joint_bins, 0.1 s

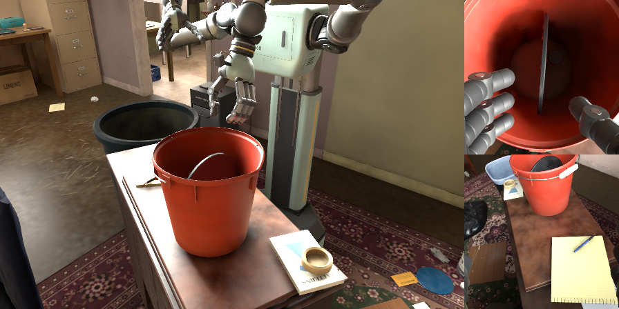R joints 30 62 27 144 -84 24 -159, 409 -204 420, 50 71 -50, 79 -61 -8, 126, tips 0 -75 145, 23 74 147, 0 74 147, -23 74 147. L joints 127 33 -117 87 -71 11 -127, 683 230 344, 42 1 -91, -1 -100 -1, 50, tips 0 35 145, 23 -33 147, 0 -33 146, -23 -33 147. Torso joints 705. Camera 1313 753 697, -68 -54 -50, -63 78 1

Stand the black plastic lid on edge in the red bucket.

done
